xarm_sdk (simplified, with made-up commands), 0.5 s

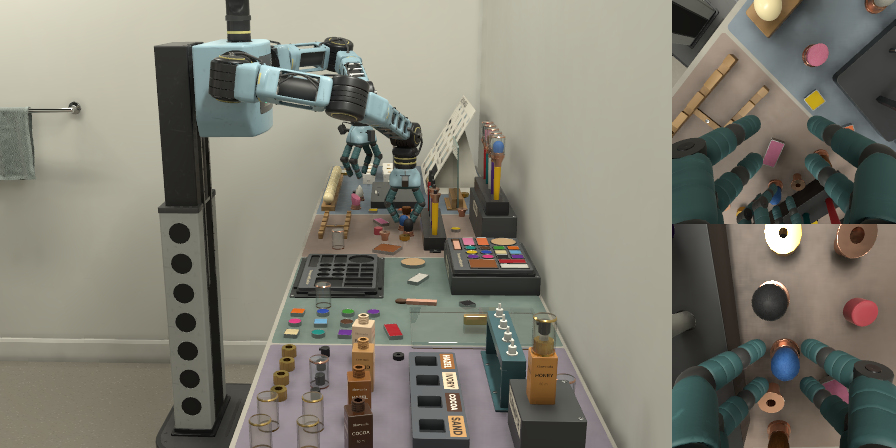R 480 1 859, -1 0 -100, -100 0 1, 28, tips 19 -22 131, 19 22 132, -19 22 131, -19 -22 131. L 361 142 951, 0 0 -100, 70 71 0, 37, tips 19 26 131, 19 -27 131, -19 -27 131, -19 27 131. Base. Camera 450 -2092 1424, -7 96 -27, 100 7 -2
right.set_servo_cartesian([480.4, 1.0, 858.7, 179.6, -0.2, -90.0])
right.set_gripper_position(211)
right.move_thumb(18.6, -22.3, 131.4)
right.move_index(18.6, 21.6, 131.5)
right.move_middle(-18.6, 21.9, 131.3)
right.move_ring(-18.6, -21.7, 131.1)
left.set_servo_cartesian([360.7, 142.0, 950.8, 179.8, 0.2, 135.2])
left.set_gripper_position(282)
left.move_thumb(18.6, 26.5, 130.8)
left.move_index(18.6, -26.8, 130.7)
left.move_middle(-18.6, -26.6, 130.9)
left.move_ring(-18.6, 26.6, 130.9)
base.move(0.0, 0.0, 0.0)

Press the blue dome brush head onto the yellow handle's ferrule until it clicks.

right.set_servo_cartesian([480.2, 1.2, 835.7, 179.7, -0.1, -90.0])
right.set_gripper_position(160)
right.move_thumb(18.6, -16.3, 131.4)
right.move_index(18.6, 15.6, 131.5)
right.move_middle(-18.6, 15.9, 131.3)
right.move_ring(-18.6, -16.7, 131.1)
left.set_servo_cartesian([360.7, 142.8, 951.2, 179.8, 0.2, 135.2])
left.set_gripper_position(279)
left.move_thumb(18.6, 26.2, 130.5)
left.move_index(18.6, -26.9, 130.7)
left.move_middle(-18.6, -27.0, 130.8)
left.move_ring(-18.6, 26.7, 130.8)
base.move(0.1, 0.0, 0.0)
